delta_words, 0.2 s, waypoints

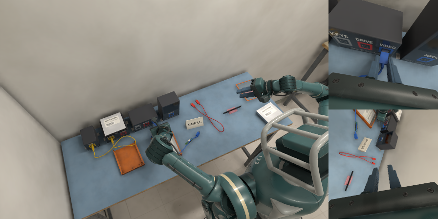R 341 851 647, -72 64 28, -59 -77 23, 23. L -92 1146 645, -30 66 69, 91 0 40, 19. Base. Camera 1196, -3 83 55, 100 4 0

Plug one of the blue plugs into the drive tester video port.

R away 1 L left 1 up 1 away 3 tipaway 0 close 19 B500500500
